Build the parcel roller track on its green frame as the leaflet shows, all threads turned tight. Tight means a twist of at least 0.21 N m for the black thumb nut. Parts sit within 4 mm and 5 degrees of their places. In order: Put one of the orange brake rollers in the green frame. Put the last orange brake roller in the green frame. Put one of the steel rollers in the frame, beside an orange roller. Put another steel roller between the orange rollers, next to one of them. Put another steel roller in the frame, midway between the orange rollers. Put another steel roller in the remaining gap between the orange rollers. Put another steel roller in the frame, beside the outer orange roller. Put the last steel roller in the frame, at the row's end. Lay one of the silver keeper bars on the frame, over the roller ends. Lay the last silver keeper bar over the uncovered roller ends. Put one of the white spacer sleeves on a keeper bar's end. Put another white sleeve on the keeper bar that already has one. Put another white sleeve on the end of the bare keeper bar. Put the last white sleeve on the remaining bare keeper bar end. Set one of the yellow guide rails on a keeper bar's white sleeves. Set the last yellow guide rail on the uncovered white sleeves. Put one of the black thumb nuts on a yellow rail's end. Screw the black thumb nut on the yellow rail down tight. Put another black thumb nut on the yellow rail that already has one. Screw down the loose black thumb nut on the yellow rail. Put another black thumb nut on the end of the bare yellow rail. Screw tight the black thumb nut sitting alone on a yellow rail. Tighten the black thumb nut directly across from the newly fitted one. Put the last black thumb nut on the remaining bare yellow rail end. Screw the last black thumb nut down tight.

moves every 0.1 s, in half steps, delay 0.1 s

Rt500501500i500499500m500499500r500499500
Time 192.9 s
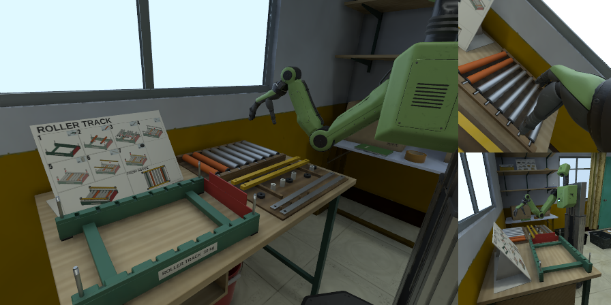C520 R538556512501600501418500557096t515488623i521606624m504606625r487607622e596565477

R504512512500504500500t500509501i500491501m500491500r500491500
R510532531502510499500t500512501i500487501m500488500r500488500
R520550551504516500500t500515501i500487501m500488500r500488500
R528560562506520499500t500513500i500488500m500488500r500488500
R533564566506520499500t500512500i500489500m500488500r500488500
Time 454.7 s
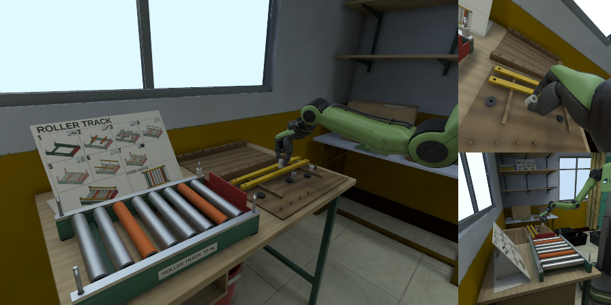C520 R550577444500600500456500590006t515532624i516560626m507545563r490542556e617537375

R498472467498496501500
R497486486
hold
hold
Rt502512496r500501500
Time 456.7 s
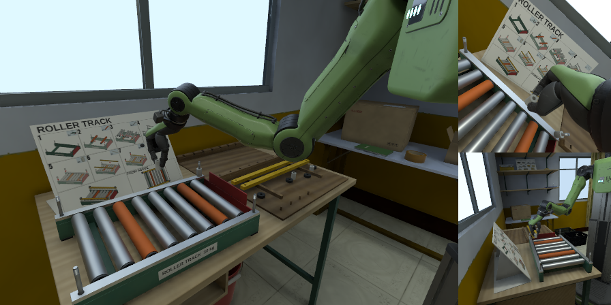C520 R444570409500600500419500559005t515532624i516560626m507545563r490543556e535539381

B547503559
B540502550
R504498500 B532502540
B524501531
B515501517
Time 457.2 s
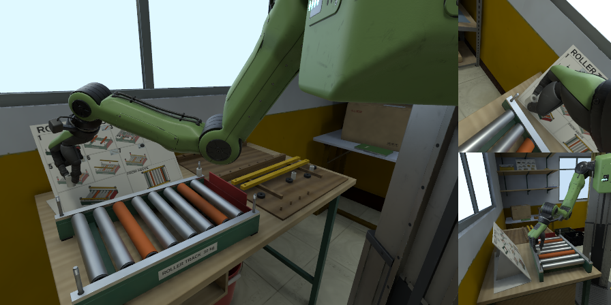C520 R401570380500600500408500540005t515532624i516560626m507545563r490543556e496539373

R505498502 B505501507
R506498503
hold
hold
hold
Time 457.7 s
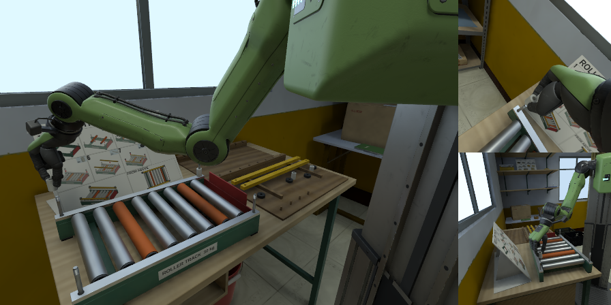C520 R396570376500600500407500538005t516532624i516560626m507545563r490543556e491539371

hold
hold
hold
R505498504500502500500 B500500500
R505500509500504500500
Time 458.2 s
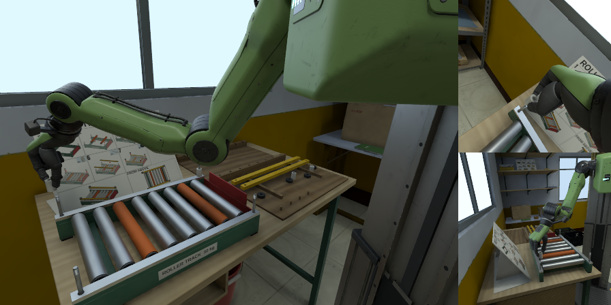C520 R396570376500600500407500537005t516532624i516560626m507545563r490543556e491539371

R505502509
R502502504500502500500
R503500501
hold
R500500500
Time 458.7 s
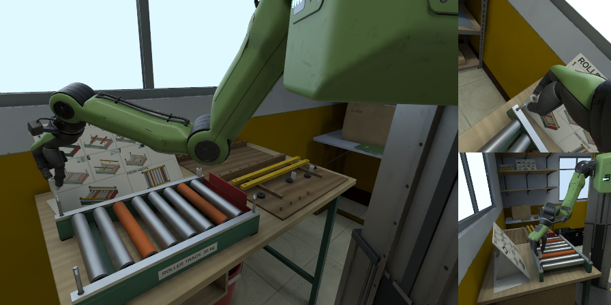C520 R397570377500600500408500539005t516532624i516560626m507545563r490543556e491539372

hold
hold
hold
R499510498
R499520498500498500500
R500524500
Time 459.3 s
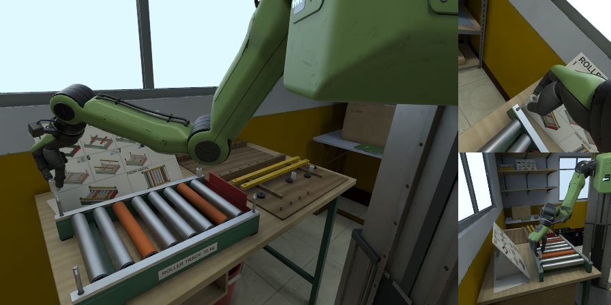C520 R397572377500600500408500539005t516532624i516560626m507545563r490543556e492539372

R500522500500498500500
R500516500
R500512500
R500508500
hold
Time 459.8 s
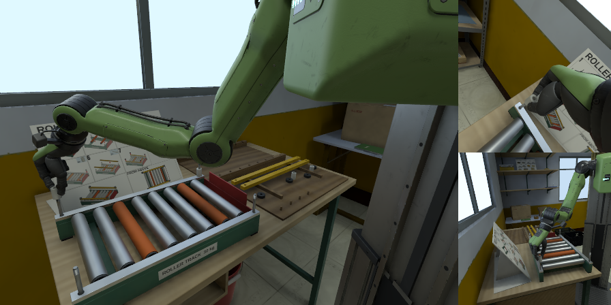C520 R397576377500600500407500538005t516532624i516560626m507545563r490543556e492540371

hold
hold
R500510500
R500520500500498500500
R502530499
R500534500500496500500
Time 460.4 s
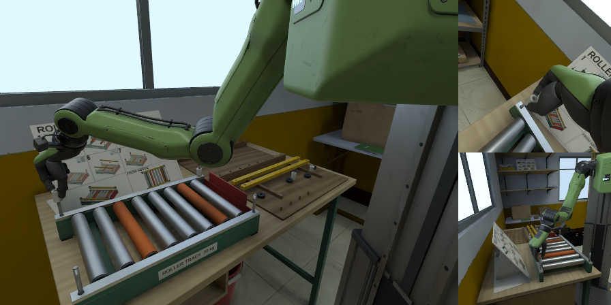C520 R397579377500600500407500537005t516532624i516560626m507545563r490543556e493540371

R500536500
R500532500500498500500
R502528499500498500500t501510498i502489497
R500520500t501506499i501493498
R500510500t501505499m500499502r500499501
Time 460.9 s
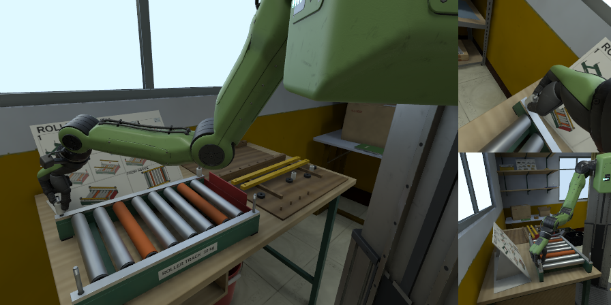C520 R397588377500600500406500535006t515532624i516560626m507545563r490543556e494541370

Ri501494498m500499503r500499502
Rm500499503r500499502
Rm500500502r500500502
Rt500505499i500495499r500500501
Rt500502500i500498500m500500499r500500499
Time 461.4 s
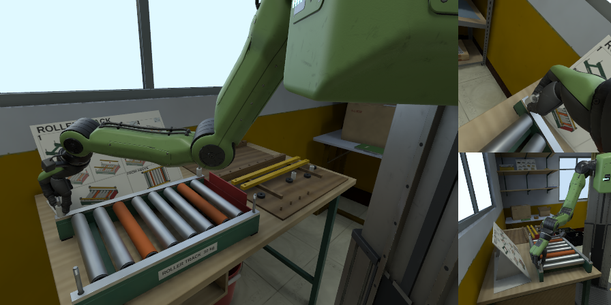C520 R397589377500600500406500535007t516531625i516561626m507544565r490542558e494541370

Rt500499500i500501500
Rt500498500i500502500
Rt500497500i500503500
Rt500496500i499504500
Ri500506500m500500502r500499504
Rr500499505
Rm500499507r500499506
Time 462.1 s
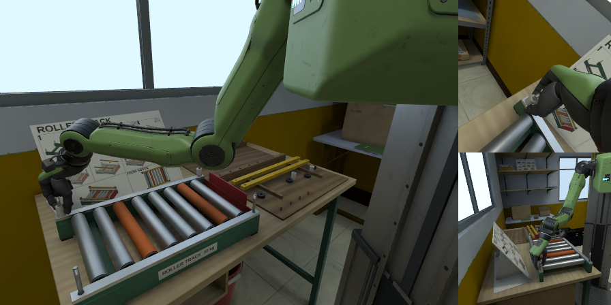C520 R397589377500600500406500535014t515526625i515567626m507544566r490541560e494541370

Rr500499505
Rm500501504
Rm500500502
Rm499500502
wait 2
R499484498
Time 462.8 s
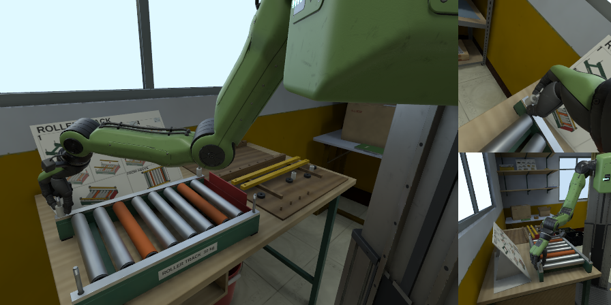C520 R397589377500600500406500535015t515526625i516569626m506543574r490540566e494541370

R499464498500502500500t499498500i499501500
R500446500500504500500
R500438500500504500500
R500440500500504500500i500500499
R500448500500504500500
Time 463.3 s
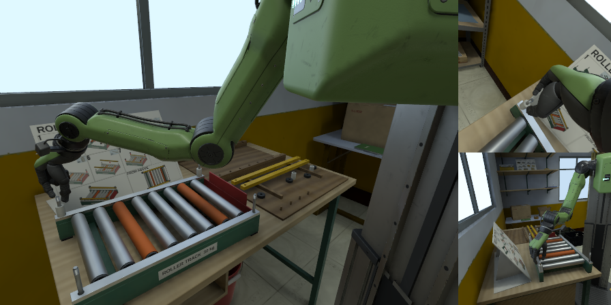C520 R397578377500600500407500537017t515524625i515569626m506543574r490540566e493540371

R500470500t501500500
R500490500
hold
hold
hold
B496500505
